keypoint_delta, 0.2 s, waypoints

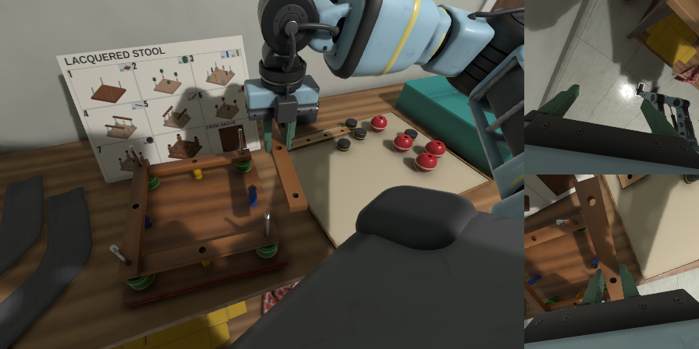R 29 293 355, 0 100 0, 98 0 18, 27. L -536 312 -288, 0 100 0, 78 0 63, 110. Base. Head -39 47. Camera 468, 0 73 68, 100 0 0

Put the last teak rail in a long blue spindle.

R480493502528501504474500497 L500500500 B500500500 E500500
